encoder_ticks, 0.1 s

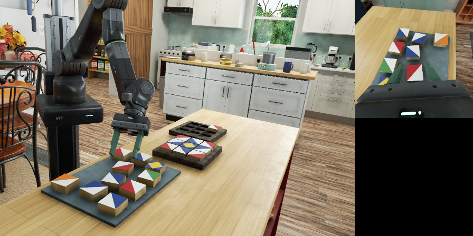R joints -13 57 92 -89 35 -46, 697 17 76, 53 -46 -71, -66 -75 0, 58. Torso joints 483. Base. Camera 1415 -278 422, -80 53 -28, 53 84 8
1898,2700,3094,1040,2446,1520,58,483,0,0,2048

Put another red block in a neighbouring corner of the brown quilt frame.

1897,2708,3095,1028,2446,1535,58,483,0,0,2048
